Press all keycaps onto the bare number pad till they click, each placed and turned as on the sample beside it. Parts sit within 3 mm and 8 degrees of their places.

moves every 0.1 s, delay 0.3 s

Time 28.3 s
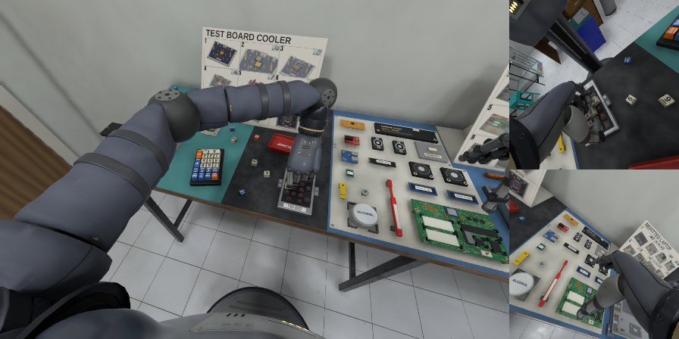C551 R606573306500600500533500594096t515488623i521606624m504606625r487607622l472604602e638547215 L528610337504599515529485594023t517480607i516427608m506457574r490460566l479461559e464554329

L500505499
L500503500
L500502500500501500500
L501501500500506500500
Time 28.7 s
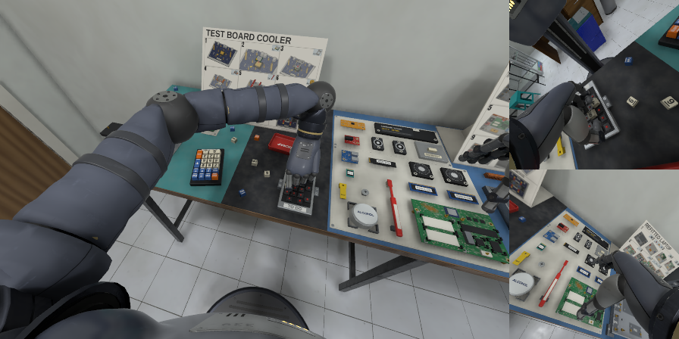C551 R606573306500600500533500594096t515488623i521606624m504606625r487607622l472604602e638547215 L528611336505599515529484594023t517480607i516427608m506457574r490460566l479461559e462555329

L502501500500512500500
L502501499500514500500
L502501499501514500500i500500501
L501501499501509500500
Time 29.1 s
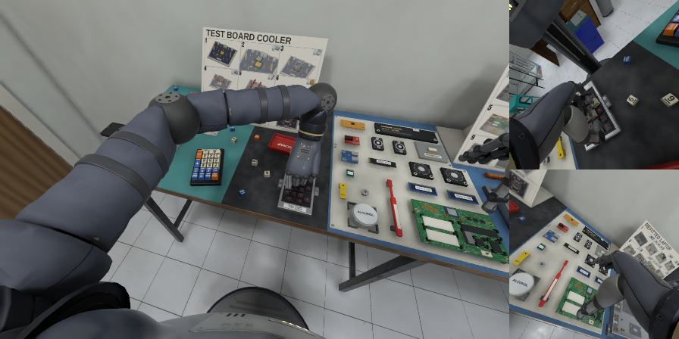C551 R606573306500600500533500594096t515488623i521606624m504606625r487607622l472604602e638547215 L528612335506599514535485593023t517480607i517427607m506457574r490460566l479461559e463555329

L500501500
L500498501i500499501
L499495501500498499500
L498495504500488499500e492496502
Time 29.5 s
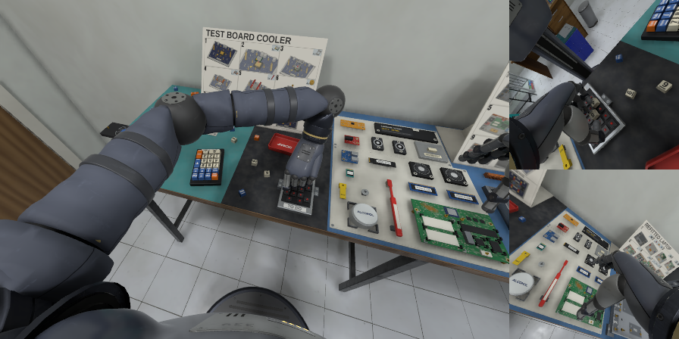C551 R606573306500600500533500594096t515488623i521606624m504606625r487607622l472604602e638547216 L529612335508599513549484586023t516480607i517427607m506457574r490460566l479461559e466555329

Re500501500 L497496506500479500500e490497503
L498497505500484500500
L499499502500494500500
hold
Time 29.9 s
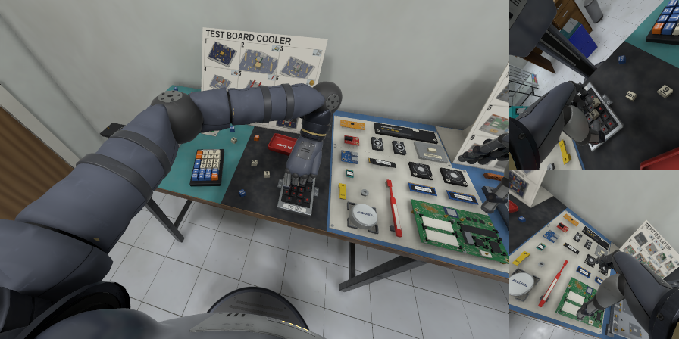C551 R606573306500600500533500594096t515488623i521606624m504606625r487607622l472604602e638547215 L528611336507599514538484591023t516480607i517426608m506457574r490460566l479461559e465555329

hold
hold
hold
L500504500
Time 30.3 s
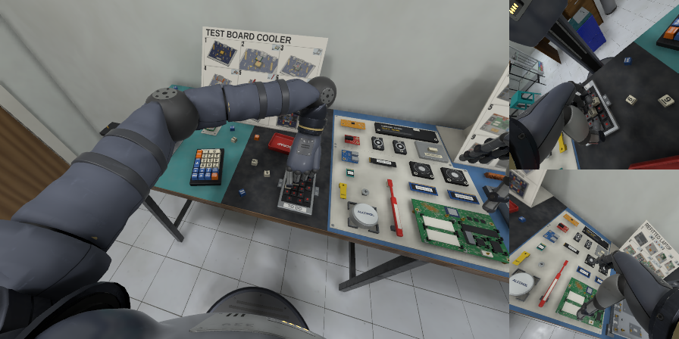C551 R606573306500600500533500594096t515488623i521606624m504606625r487607622l472604602e638547215 L528609337505599515529484594023t516480607i517426608m506457574r490460566l479461559e463554329

L501509500
L501512500
L500512501
L500516503
L501518504
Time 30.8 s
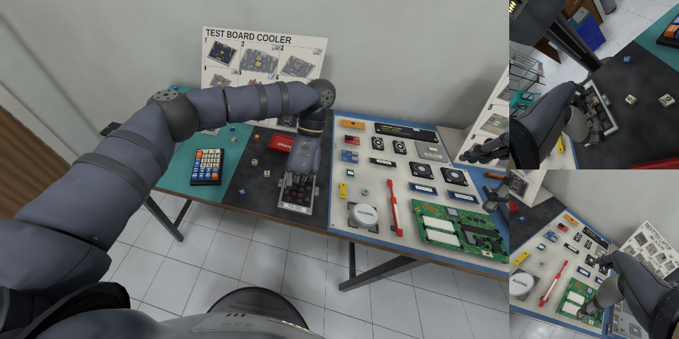C551 R606573306500600500533500594096t515488623i521606624m504606625r487607622l472604602e638547215 L528611337505599515529484594023t516480607i517427608m506457574r490460566l479461559e463555329

L501517505
Li498497507
L501515505502500500500i498496508
Li498495509
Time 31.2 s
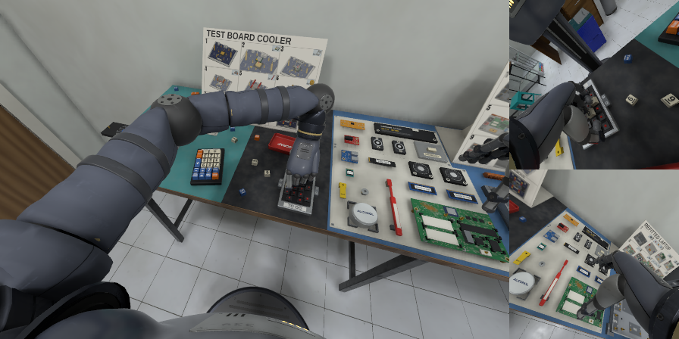C551 R606572306500600501533499594096t515488623i521606624m504606625r487607622l472604602e638547217 L529613337505599513529486594022t516480607i518429603m506457574r490460566l479461559e464557330

L501513505i498494510
L500502505i498493510
L499492503501499500500t501495500i499499507
L494488497494497502500i501505501e495495501
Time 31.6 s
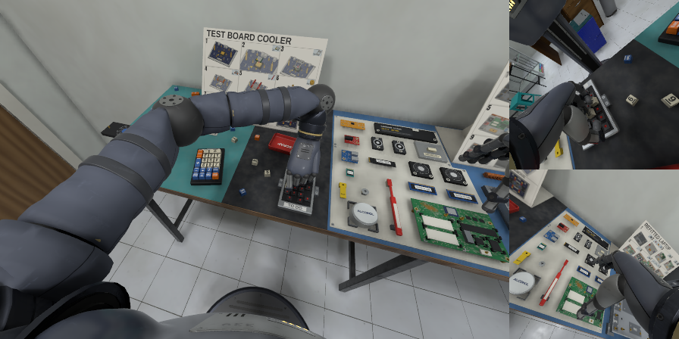C551 R606572306500600501533499594096t515488623i521606624m504606625r487607622l472604602e638547217 L529613337504599513530487594022t516480607i518430603m506457574r490460566l479461559e465557330

L487485492487494503500t500495500i501507498e491498501
L481485500490489502500i501505497
L477489513496485500500t500498500
L475497520499484500500
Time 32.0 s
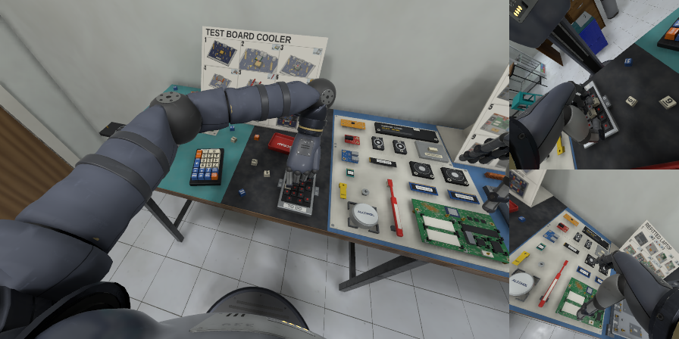C551 R606573306500600500533500594096t515488623i521606624m504606625r487607622l472604602e638546215 L527610335502600509528491595018t517476607i517429611m506457574r490460566l479461559e463555329

L477506521500485500500t500502499i500501499
L483511515500488500500t500499499i500503499m500500498r500499498l500500499
L490510508500491500500t500500499i500501500m499500500r500499500l501500500
L495506503t500497499i500502499m500500498r500499499l500500499
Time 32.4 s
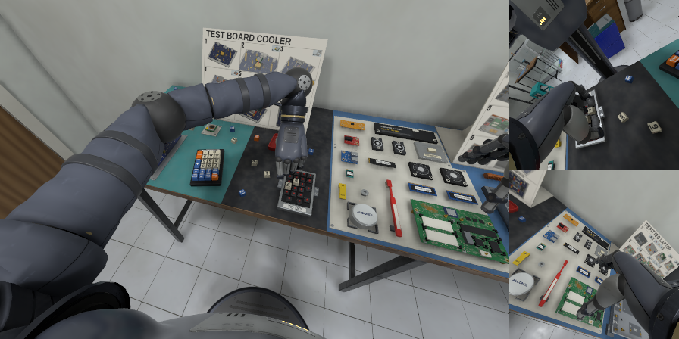C551 R606573306500600500533500594096t515488623i521606624m504606625r487607622l472604602e638547215 L518606339500600500509500600013t517473607i518434608m506457574r490460566l479461559e454556331

Lt501499501i500498501m500500501r500500501l500500501
hold
L501500500t500500501
hold
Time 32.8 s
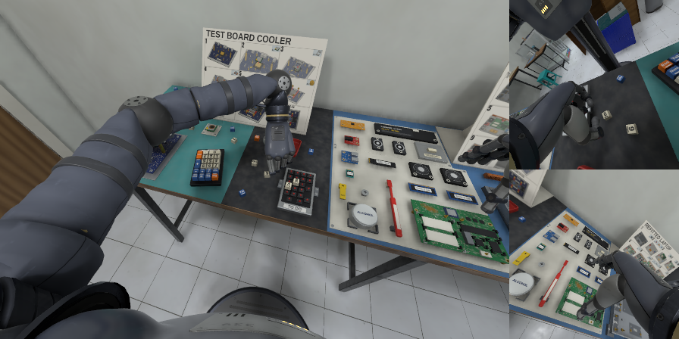C551 R606573306500600500533500594096t515488623i521606624m504606625r487607622l472604602e638546215 L513610344500600500495500600011t517472605i518436607m506457573r490459565l479461559e448558331

hold
hold
L498508500e498500500
L496516500
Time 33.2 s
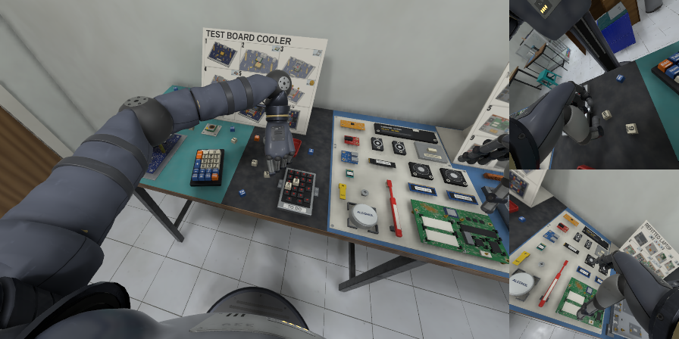C551 R606573306500600500533500594096t515488623i521606624m504606625r487607622l472604602e638547215 L513610344500600500496500600012t517472607i518434608m506457574r490460566l478461560e448558331

L496520500
L498520500t500496500i500504500
L499516500t500495500i500505500
L499510500i500505500
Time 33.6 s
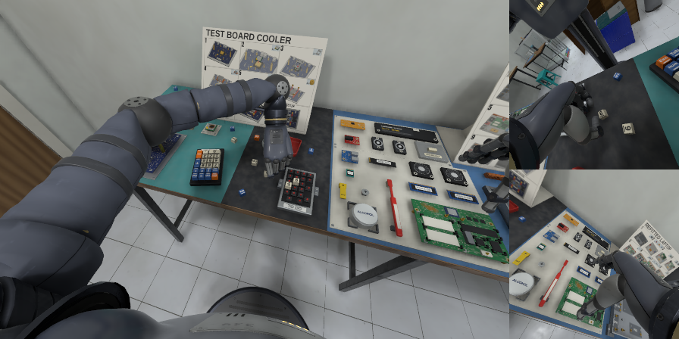C551 R606573306500600500533500594096t515488623i521606624m504606625r487607622l472604602e638547215 L512614344500600500496500600012t517472607i518434608m506457574r490460566l478461560e448559331

Li501505500
L500501500i501505500
Lt500502499i500502499
Lt500499498i500503498m500500498r500500498l501500498
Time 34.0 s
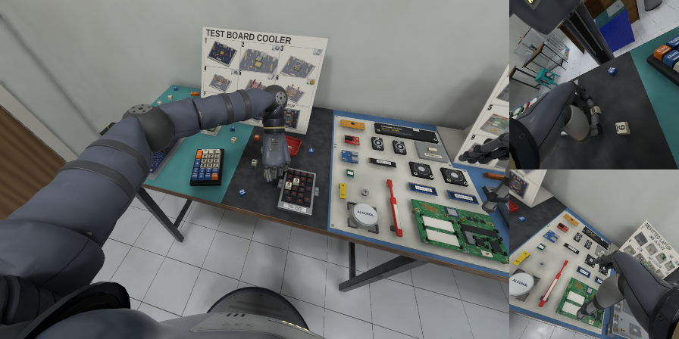C551 R606573306500600500533500594096t515488623i521606624m504606625r487607622l472604602e638547215 L511620344500600500496500600005t517467607i518439608m506457574r490460566l478461560e448562330

L500499500t501498498m500500497r500500497
L500493500t501495498i501504498m500500497l501500497
L500487500501498500500m500500497r500500497
L500484500500490500500m500500497r500500497l500500498
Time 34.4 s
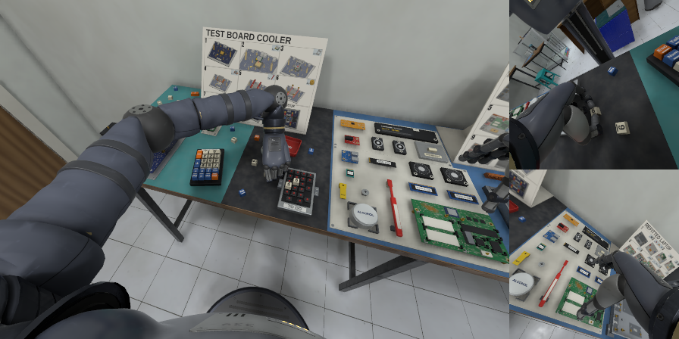C551 R606573306500600500533500594096t515488623i521606624m504606625r487607622l472604602e638547215 L511620344500600500496500600005t517468606i518441608m506457573r490460565l479461559e448562330

L500484499500481500500t500497499m500500497r500500497l500500498e482492501
L501484499500471500500m500500497r500500497l500500498e473492500
L502484498500464500500e466494498
L505485496500461500500m500499497r500499498l500499498e465496496
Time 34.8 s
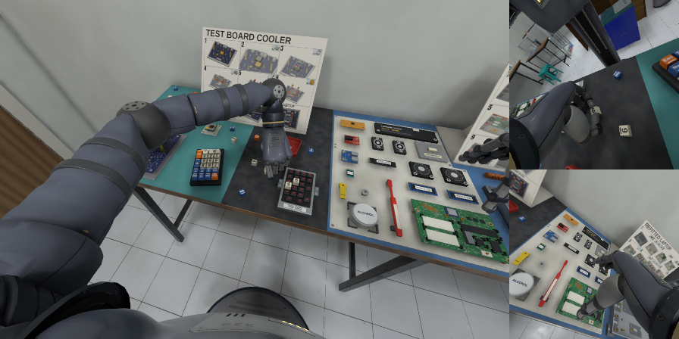C551 R606573306500600500533500594096t515488623i521606624m504606625r487607622l472604602e638547215 L512614344500600500486500599004t518468606i518440608m506457569r490460561l479461556e446561331

L507486494500461499500e466494495
L510489493500461499500e469493494
L511492492500460500500r500499499l500499499e473490494
L513495490499460500500e479486495
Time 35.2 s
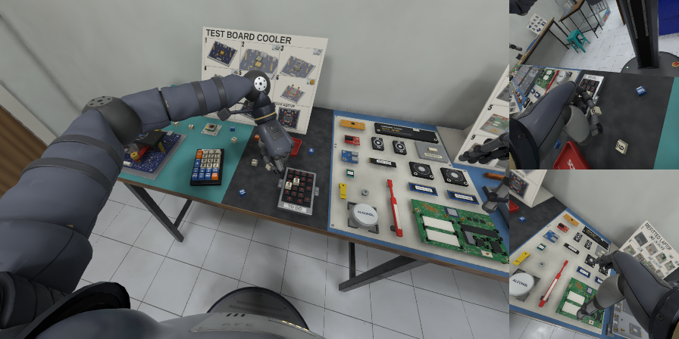C551 R606573306500600500533500594096t515488623i521606624m504606625r487607622l472604602e638547215 L513608343499600501438499578005t518468607i518440608m506456565r490459559l479460553e433558330

L513498490499461499500
L513500490500463499500
L512501491500464500500
L512501491500466500500e503486501
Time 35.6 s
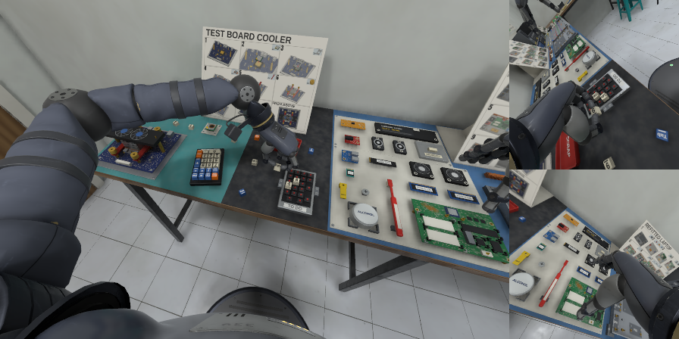C551 R606572306500600500533500594096t515488623i521606624m504606625r487607622l472604602e638546215 L518604339499600500405499531005t518468607i518440608m506456565r490458557l478459552e422553328

L512502491500467499500e508507503
Re500499499 L512503492500466500500e512520504
L512504492500462500500e521520506
L512505492500460500500e532512507
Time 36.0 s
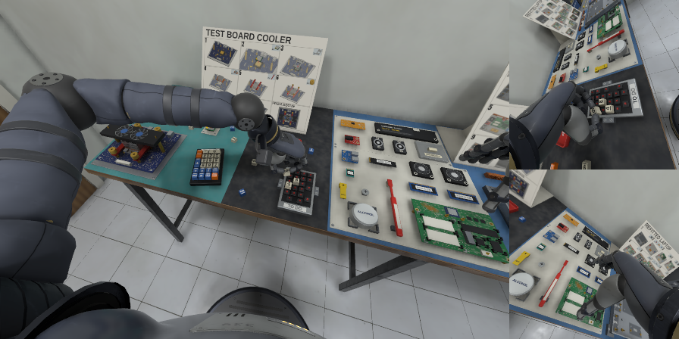C551 R606573306500600500533500594096t515488623i521606624m504606625r487607622l472604602e638547216 L523605335499600500402499480005t518468607i518440608m506456565r490458557l478459552e420546327

L513506492500460500500e540509507
L512507492501462500500e542508506
L510507493501466500500e542509503
L508506495500473500500e535507501
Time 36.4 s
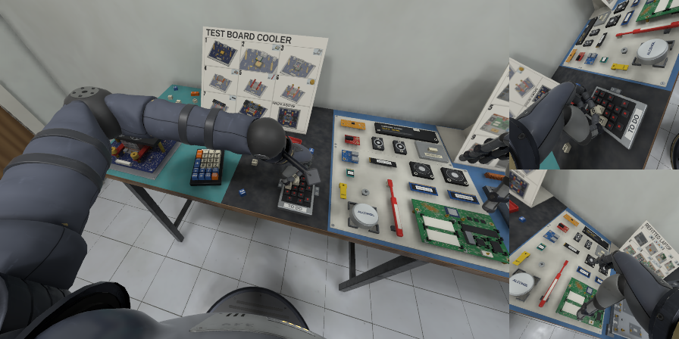C551 R606573306500600500533500594096t515488623i521606624m504606625r487607622l472604602e638547215 L529607331500600499428499431005t518468607i518440608m506456565r490458557l478459552e429553329

L505505496500481500500e525505500
L503504497500488500500
L501501499500494500500
L500500500
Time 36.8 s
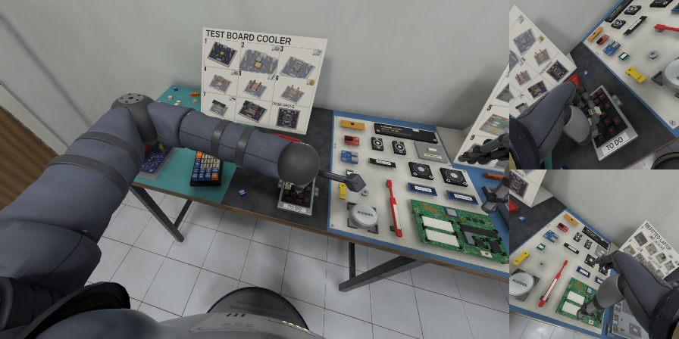C551 R606573306500600500533500594096t515488623i521606624m504606625r487607622l472604602e638546215 L533610329500600500465500406005t518468607i518440608m506456565r490458557l478459552e445557331

hold
hold
hold
L500505500
L500509500500501501500
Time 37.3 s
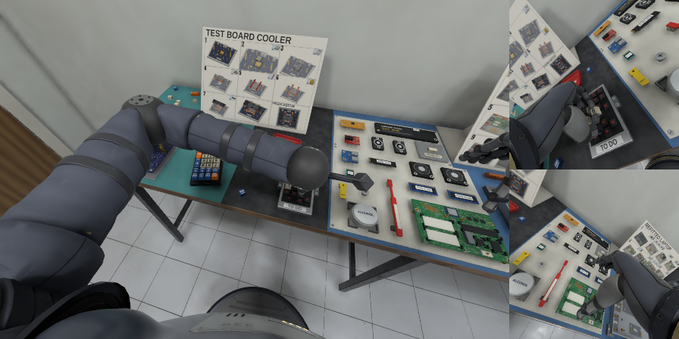C551 R606573306500600500533500594096t515488623i521606624m504606625r487607622l472604602e638547215 L533610328500600500473500404005t518468607i518440608m506456565r490458557l478459552e450558331

L500509500
L500506500
L500504500
L499502500i501504499
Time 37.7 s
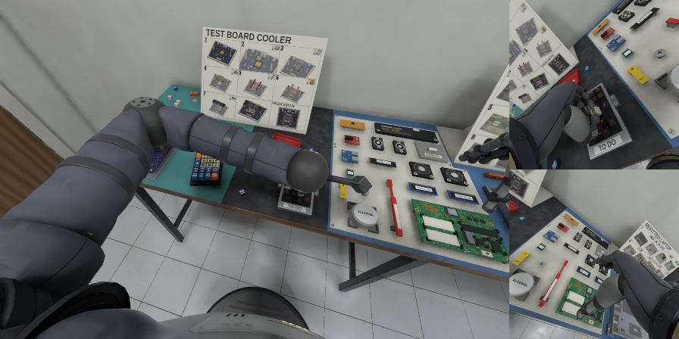C551 R606573306500600500533500594096t515488623i521606624m504606625r487607622l472604602e638547215 L533613328499600500472500404005t518468607i518440608m506456565r490458557l478459552e450559331

L499501500t500499500i500501500
Lt500501500i500499500
Lt500502500i500498500
hold
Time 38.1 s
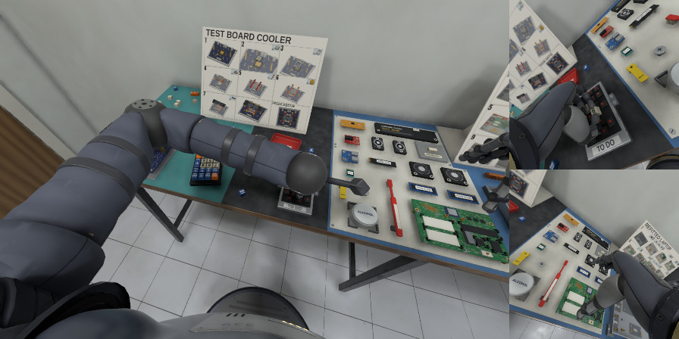C551 R606573306500600500533500594096t515488623i521606624m504606625r487607622l472604602e638547215 L533614328499600500472500404005t518468607i519440608m506456565r490458557l478459552e450560331

hold
L500499500t500503500i499496499m500501504r500500502l500501502
L500494500t499510501i498488499m500500506r500500504l501502503
L499489497499500500500m500501507r500501503l500501502
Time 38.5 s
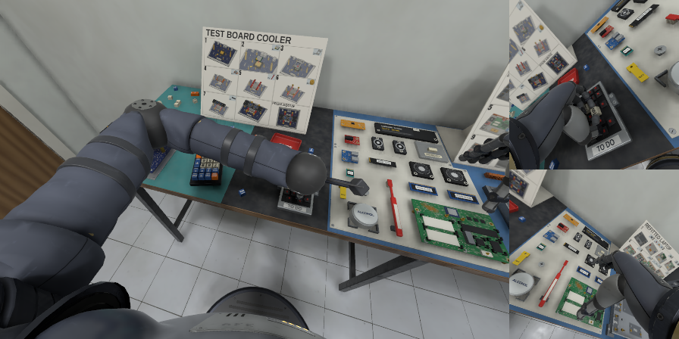C551 R606573306500600500533500594096t515488623i521606624m504606625r487607622l472604602e638547215 L533614328499600500472500404008t518470607i519439609m506456565r490458557l478459552e450560331

L496488487492500502500m500500505l501502503
L493491478485500504500t499502499m500500503r500500502
L494495483488500503500m500500502r500500502l501501503
hold
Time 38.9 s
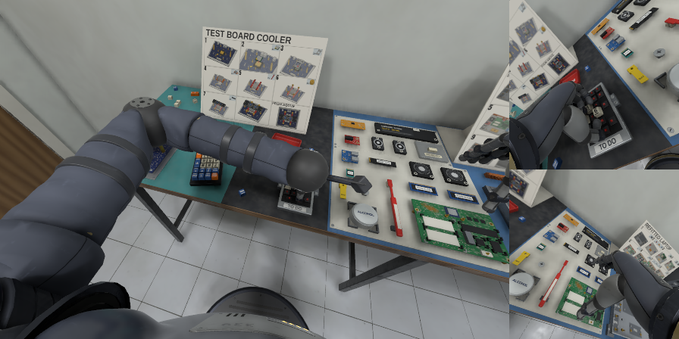C551 R606573306500600500533500594096t515488623i521606624m504606625r487607622l472604602e638547215 L533611327499600498472498404022t517479608i517428608m506457571r490459561l478460555e449559331

Lr499500502
Ll500500501
Lr500500502
Ll500499501
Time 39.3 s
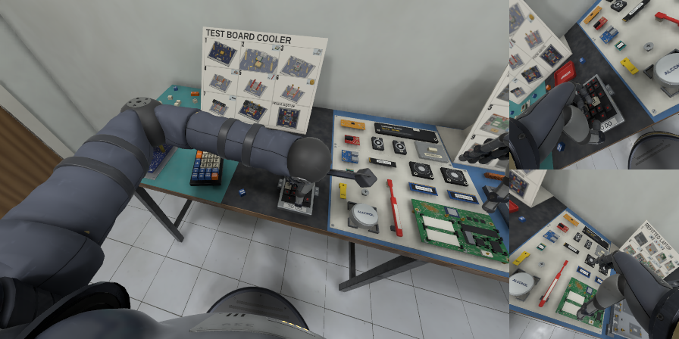C551 R606573306500600500533500594096t515488623i521606624m504606625r487607622l472604602e638547215 L531609321496599485472484405023t516480607i517427608m506457574r490459563l479462558e449559331

hold
Lr500501501
L500501500
L500504499e501498500
L500508499
L500511499501500501500
L500513499
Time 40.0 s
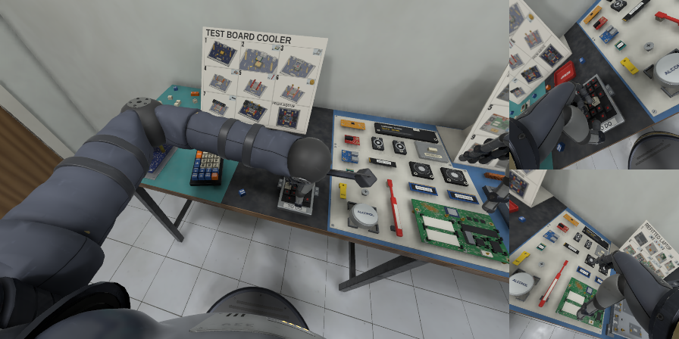C551 R606573306500600500533500594096t515488623i521606624m504606625r487607622l472604602e638547215 L531610321496599485472484405023t516480606i517426608m506457574r490460566l479461559e449559331

L499515498
L499517497498500501500i499498503
L499516497i499498505
Li498496507
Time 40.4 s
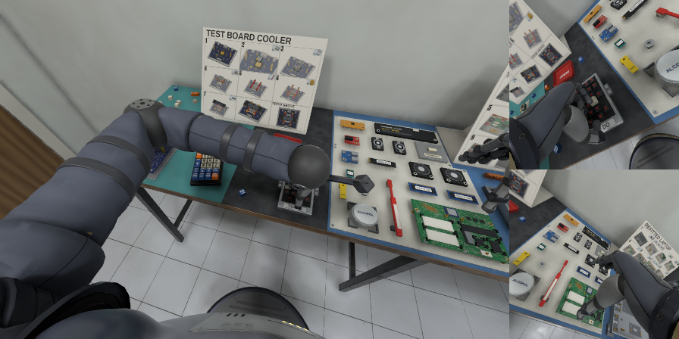C551 R606573306500600501533499594096t515488623i521606624m504606625r487607622l472604602e638547216 L531613322496599487473487405022t516480606i517429604m506457574r490460566l479461559e450560331

Li498495508
Li498494509
L499513496
L499502497i498493509
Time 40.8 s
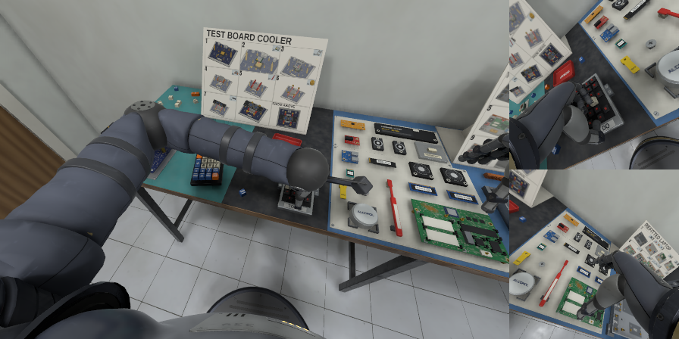C551 R606573306500600501533499594096t515488623i521606624m504606625r487607622l472604602e638547216 L532613322497599488473488404021t516480606i518430603m506457574r490460566l479461559e450560331

L498491500497502502500t501496500i499499506
L495487509505505499500t501495500i500504501
L488484517513509496500t501495500i501507498
L474485513510516496500e456484499
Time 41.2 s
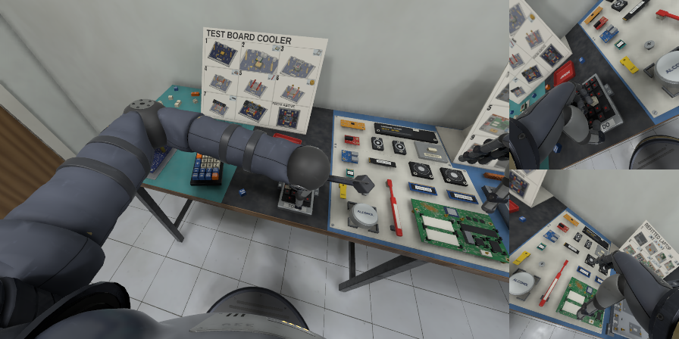C551 R606573306500600501533499594096t515488623i521606624m504606625r487607622l472604602e638546216 L531612321496599487472487405023t516480606i516427609m506457574r490460566l479461559e450560331

L459489507504522498500t500498500e435485493
L446494505500528500500i500501499
L439499504499532500500t500501500i500501499
L442504503499531500500t500500499i501503498m500500499r500500499l500500499
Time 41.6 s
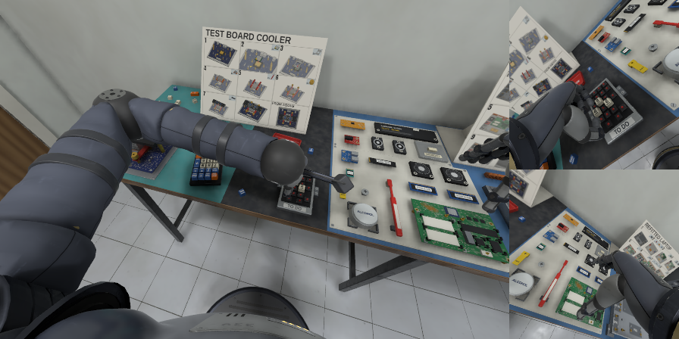C551 R606573306500600500533500594096t515488623i521606624m504606625r487607622l472604602e638546216 L523606327500600501455500411014t517474607i517433609m506457574r490460566l479461559e439555331

L451508502500526500500t500499500i500501500m500500501r500499500l500500501
L467510502500519500500t500498499i500502499m500499500l500500499
L480510503500513500500t500499501i499499501m500500501r500500501l500500501
L490506502500507500500
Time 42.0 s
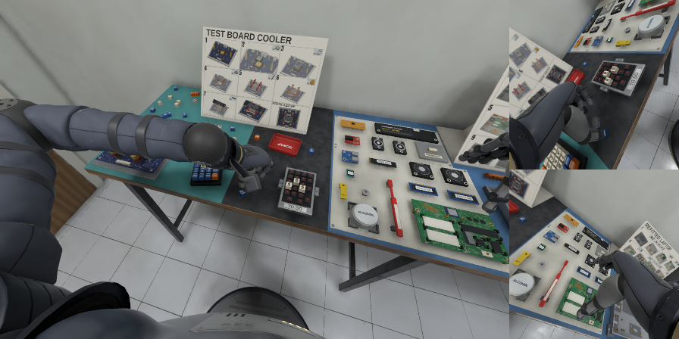C551 R606573306500600500533500594096t515488623i521606624m504606625r487607622l472604602e638547215 L499606328500600500421500438013t517474606i518435607m506457573r490460565l479461559e403552319

hold
Li500499500
hold
hold
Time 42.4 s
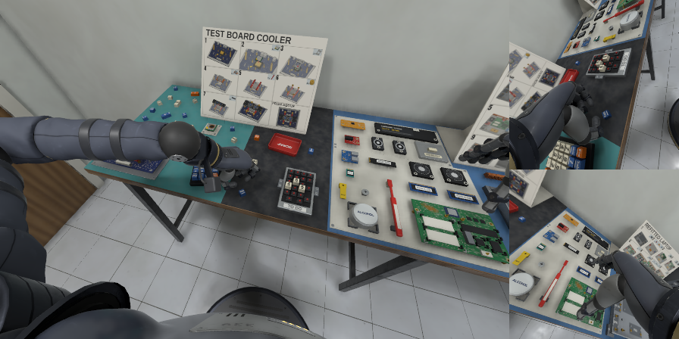C551 R606573306500600500533500594096t515488623i521606624m504606625r487607622l472604602e638547215 L491609329500600501412501452012t517472607i517434608m506457574r490460566l478461560e390553310

L501509499499500500500t500500499e502499502
L502517497499501500500e505504503
L502521497
L502521498t500496500i500504500
L501516499t500495500i500505500
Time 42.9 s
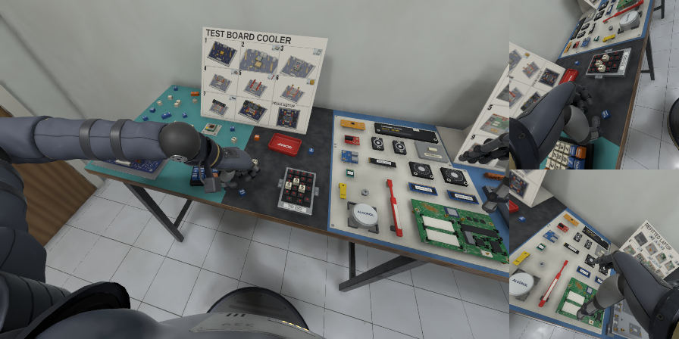C551 R606573306500600500533500594096t515488623i521606624m504606625r487607622l472604602e638547215 L491610329500600500412500452012t517472607i517434608m506457575r490460566l478461560e390552310

L500510499i500505500
Li501505500
L500501500i501505500
Lt500503500i500501499
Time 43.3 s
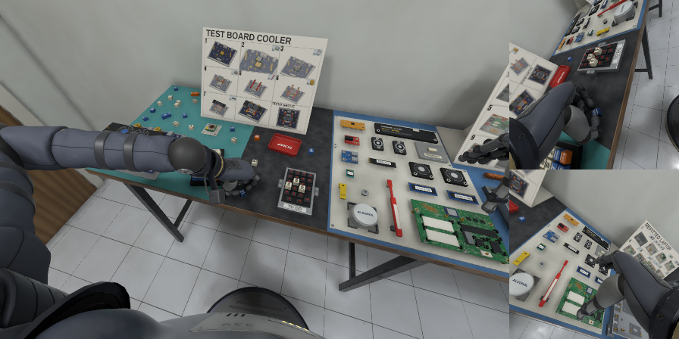C551 R606573306500600500533500594096t515488623i521606624m504606625r487607622l472604602e638547215 L492619328500600500412500453007t517469606i518437608m506457574r490460566l478461560e392557311

Lt501499499i500502498m500500498r500500498l501500498
L500499500t501498498i500502498m500500497r500500497l501500497
L500493500t501496498i501503499m500500497
L501485500500501500500i501504499m500500497r500500497l500500497
